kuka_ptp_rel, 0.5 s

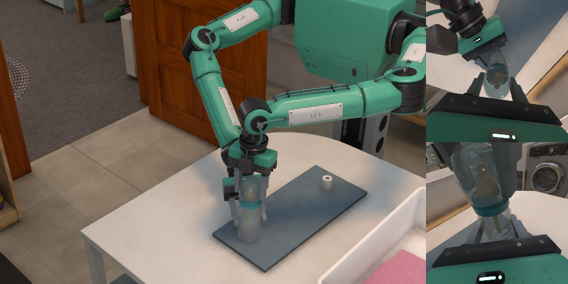R joints 89 7 -123 71 -29 -17 -44, 775 134 74, 63 69 -34, 74 -68 -1, 61. L joints 95 18 -97 59 93 -84 -128, 772 132 163, 8 1 -100, -19 98 0, 57. Torso joints 537. Base. Camera 1698 809 1065, -63 -54 -55, -64 77 -2

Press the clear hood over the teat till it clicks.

R: PTP_REL {A1 -0.02, A2 -0.03, A3 0.00, A4 -0.06, A5 0.00, A6 0.03, A7 0.00}
R: GRIP(45.0)
L: PTP_REL {A1 -1.03, A2 -1.28, A3 0.80, A4 -3.94, A5 1.69, A6 -1.73, A7 -2.67}
L: GRIP(44.6)
